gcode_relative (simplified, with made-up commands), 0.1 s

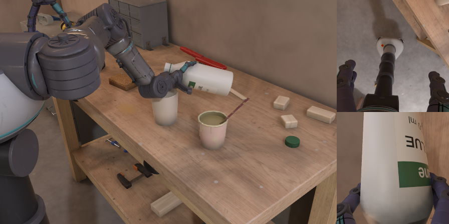R 486 -333 169, 85 -50 -15, -2 26 -96, 69, tips 0 -37 96, 8 43 96, -8 43 96. L 275 -26 378, 0 0 -100, 0 -100 0, 83, tips 0 50 96, 8 -49 97, -8 -49 97. Camera -460 -430 600, 85 15 -51, 15 -99 -5

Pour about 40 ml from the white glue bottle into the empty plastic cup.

T1 G91 G1 X0.1 Y-0.2 Z-0.9 A-2.6 B-0.2 C0.0 S54.2
